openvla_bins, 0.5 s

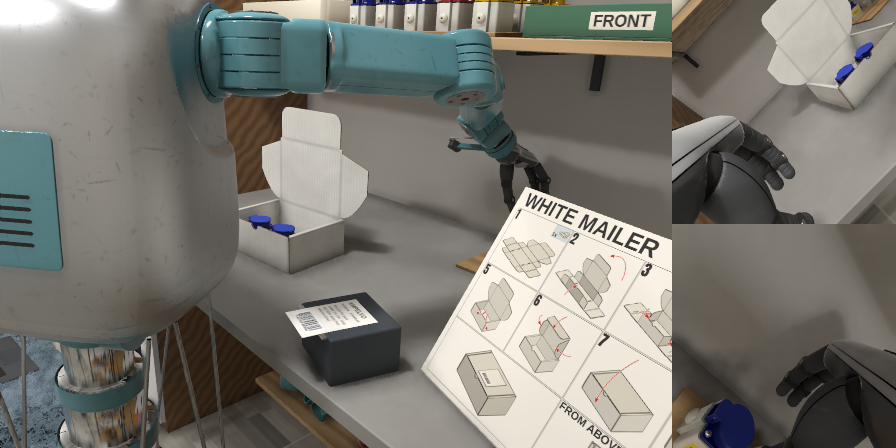R 398 -47 1167, 20 96 21, 86 -27 44, 55, tips 15 12 125, 21 82 126, 4 82 126. L -526 -113 1187, 13 90 42, -81 34 -47, 35, tips 15 -22 124, 21 -72 125, 4 -72 125. Base. Camera 1269, 2 -94 -33

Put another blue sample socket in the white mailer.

130 128 129 129 129 128 147 128 128 128 128 128 128 128 128 128 128 128 128 128 128 128 94 128 128 128 128 128 128 128 128 128 128 128 128
